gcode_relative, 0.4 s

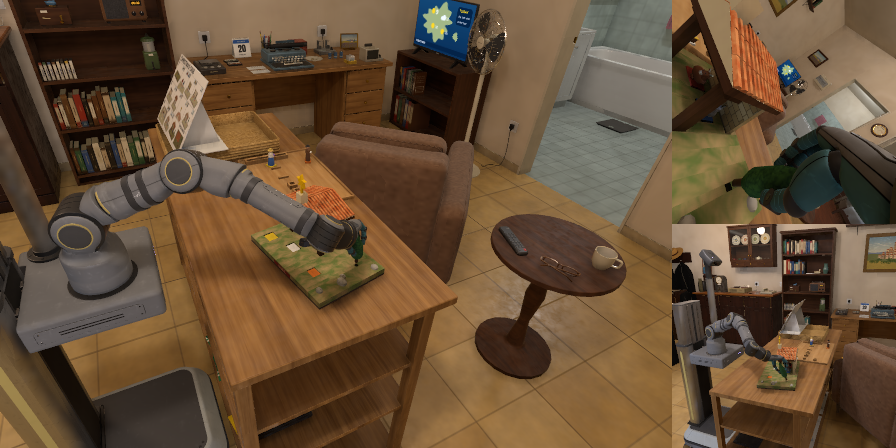R 643 -183 111, 36 9 -93, 72 61 33, 25, tips 13 18 105, 18 57 105, 3 56 106. Base. Camera 208 -873 752, 39 72 -58, 89 -45 4

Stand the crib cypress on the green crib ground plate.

G91 G1 X1.3 Y-0.2 Z-9.2 A0.2 B0.4 C0.5 S10.4
